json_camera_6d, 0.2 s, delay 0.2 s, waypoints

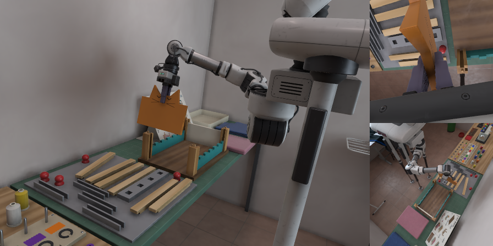R -89 -97 1150, -21 97 8, 45 3 89, 12. Base. Camera 1318, 10 -96 -27
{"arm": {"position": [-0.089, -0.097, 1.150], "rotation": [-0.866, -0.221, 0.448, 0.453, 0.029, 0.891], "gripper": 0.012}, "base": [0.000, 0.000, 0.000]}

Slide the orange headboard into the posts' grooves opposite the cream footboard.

{"arm": {"position": [-0.038, -0.073, 1.202], "rotation": [-0.867, -0.219, 0.448, 0.446, 0.061, 0.893], "gripper": 0.000}, "base": [0.000, 0.000, 0.000]}
